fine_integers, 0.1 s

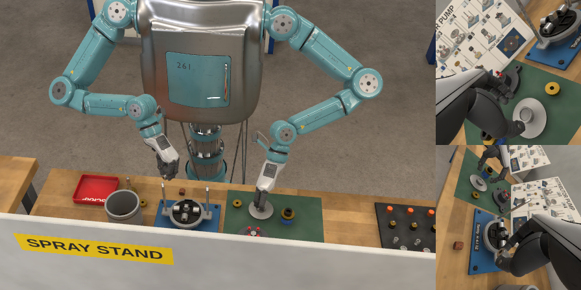R 361 -70 135, 14 -11 -98, 59 80 -1, 6, tips 16 33 124, 16 63 125, 7 45 63. L 363 233 66, 0 1 -100, -97 24 0, 44, tips 15 -18 124, 24 -76 126, 6 -76 125. Base. Camera 1252 190 1190, -70 -8 -71, -12 99 1
36116,-7043,13518,9277,28203,-951,559,1636,3308,12385,1589,6280,12508,682,4455,6303,36260,23254,6557,-19348,24721,71,4364,1494,-1751,12434,2365,-7620,12554,610,-7610,12529,0,0,0

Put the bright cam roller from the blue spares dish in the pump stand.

36532,-2847,12826,4618,29345,-467,0,1735,4227,12102,1685,5366,12254,682,4461,6301,36254,23249,6537,-19348,24727,66,4378,1505,-1740,12436,2360,-7611,12555,614,-7617,12525,4,-1,-1
